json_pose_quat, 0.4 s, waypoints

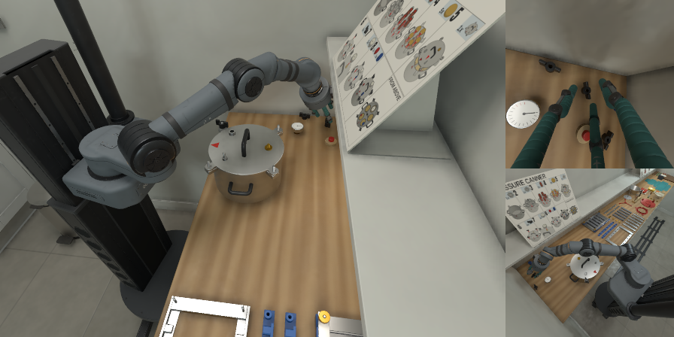R 562 565 68, 24 54 -81, 33 74 59, 53. Base. Camera 626 -389 712, -26 65 -72, 94 34 -4
{"arm": {"position": [0.562, 0.565, 0.068], "rotation": [0.062, 0.200, 0.930, 0.303], "gripper": 0.053}, "base": [0.000, 0.000, 0.000]}

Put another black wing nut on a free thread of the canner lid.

{"arm": {"position": [0.569, 0.571, 0.064], "rotation": [0.069, 0.202, 0.924, 0.317]}}
